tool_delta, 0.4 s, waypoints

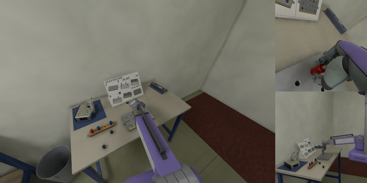R 22 786 670, 4 100 0, 51 -2 86, 19, tips 15 29 122, 24 62 123, 6 64 123, -8 29 65, -17 31 56. Base. Head -16 39. Camera 840, 0 63 77, 100 0 0

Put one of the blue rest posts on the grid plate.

R509483442500500500514t500494499i500509500m500508500r499502511l499501512 B500500500
